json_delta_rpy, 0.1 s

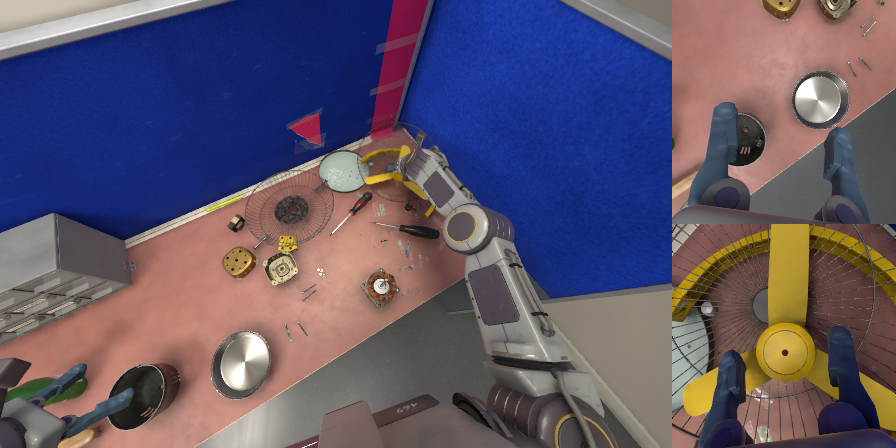R 619 -375 82, 50 -17 -85, -31 -95 1, 68. L 240 342 307, 36 -22 -91, -62 -78 -5, 72. Base. Head -17 66. Camera 217 -17 715, 39 -12 -91, -29 -96 0

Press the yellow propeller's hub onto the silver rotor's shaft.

{"right": {"position": {"x": 0.1, "y": -0.2, "z": -2.2}, "grip": 0.90}}
